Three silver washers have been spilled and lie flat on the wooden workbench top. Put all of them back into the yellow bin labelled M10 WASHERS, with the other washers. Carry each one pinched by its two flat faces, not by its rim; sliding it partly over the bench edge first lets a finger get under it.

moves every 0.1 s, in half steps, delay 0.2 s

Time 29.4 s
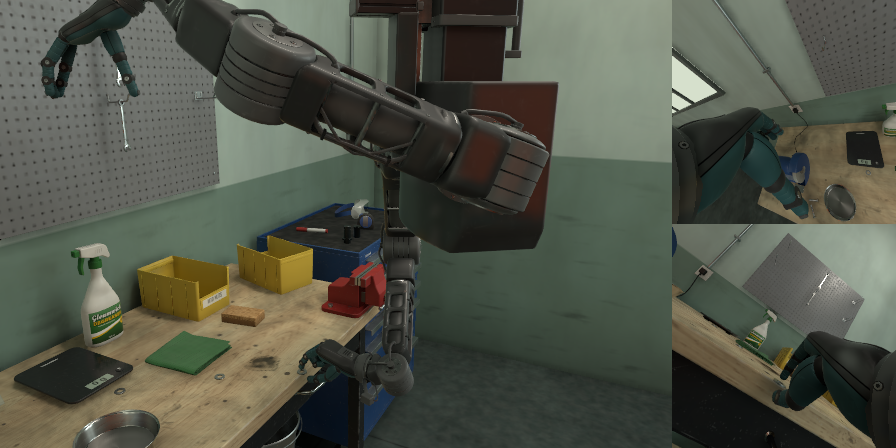C515 R482666523429560538447420528010t515529625i515564625m506543575r490540566e543604570 L403502466499600501599500515096t515512623i521394624m504394625r487393622e479497408

R494500505e506500500
hold
R500500500500500500500
hold
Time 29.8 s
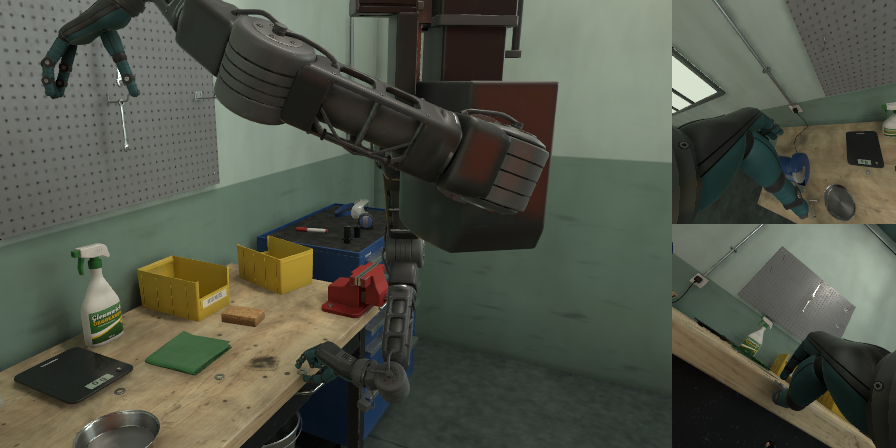C515 R481666524428557538449418527010t515529625i515564625m506543575r490540566e545604569 L403502466499600501599500515096t515512623i521394624m504394625r487393622e479497408

hold
R500494500
R502488499e514498504
R502484499e521496503
R502486499e518496503
R500490500
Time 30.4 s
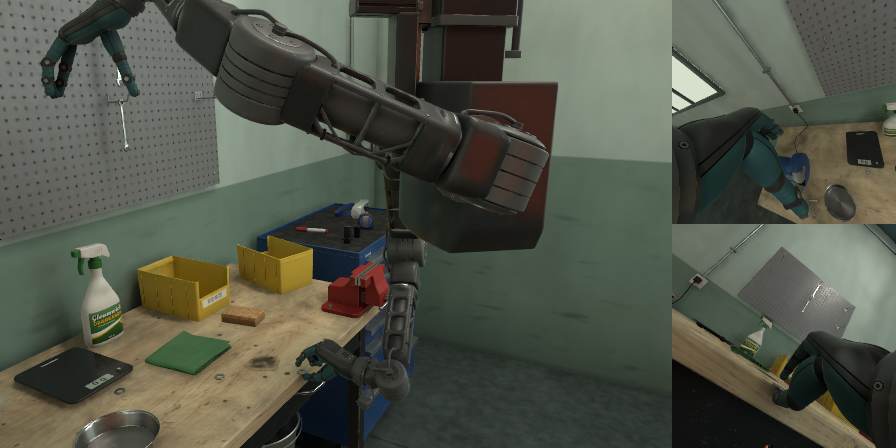C515 R481664523428557538449418527010t515529625i515564625m506543575r490540566e547603569 L403502466499600501599500515096t515512623i521394624m504394625r487393622e479497408

hold
hold
hold
hold
